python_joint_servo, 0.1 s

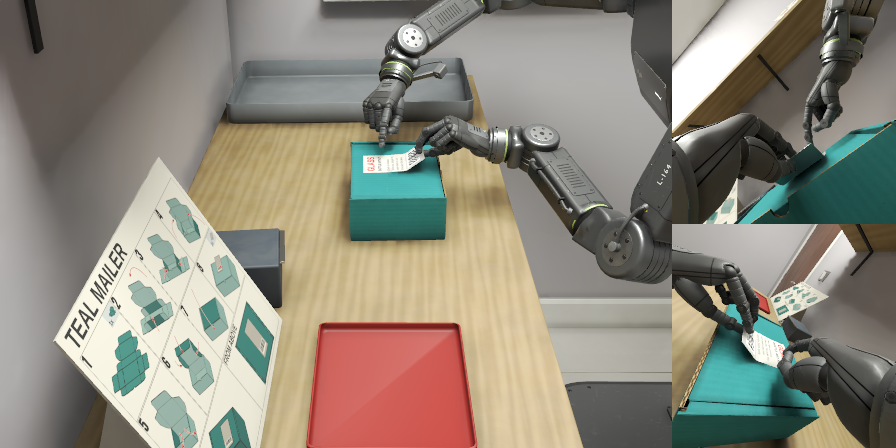R joints 86 47 -104 90 131 -31 -48, 560 -105 93, 3 29 -96, 43 86 28, 0, tips 28 66 79, 24 92 102, 5 34 54, -8 32 49, -18 31 46. L joints 20 12 -64 110 113 68 -103, 500 -30 107, 86 -2 -51, -51 -3 -86, 0, tips 13 -33 104, 20 -44 106, 4 -44 104, -8 -36 47, -18 -35 43. Torso joints 679. Camera 570 1424 719, 5 -88 -46, -100 -5 -3
right.servo_j([1.508, 0.818, -1.808, 1.566, 2.281, -0.536, -0.833])
right.gripper.move(0.000)
right.move_thumb(0.028, 0.066, 0.079)
right.move_index(0.024, 0.092, 0.102)
right.move_middle(0.005, 0.034, 0.054)
right.move_ring(-0.008, 0.032, 0.049)
right.move_little(-0.018, 0.031, 0.046)
left.servo_j([0.344, 0.211, -1.116, 1.917, 1.975, 1.194, -1.795])
left.gripper.move(0.000)
left.move_thumb(0.013, -0.033, 0.104)
left.move_index(0.020, -0.044, 0.106)
left.move_middle(0.004, -0.044, 0.104)
left.move_ring(-0.008, -0.036, 0.047)
left.move_little(-0.018, -0.035, 0.043)
torso.move(0.679)

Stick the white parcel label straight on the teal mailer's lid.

right.servo_j([1.487, 0.761, -1.830, 1.553, 2.263, -0.476, -0.812])
right.move_little(-0.018, 0.031, 0.045)
left.servo_j([0.346, 0.210, -1.114, 1.921, 1.979, 1.195, -1.802])
left.gripper.move(0.003)
left.move_thumb(0.013, -0.030, 0.104)
left.move_index(0.019, -0.047, 0.106)
left.move_middle(0.004, -0.046, 0.105)
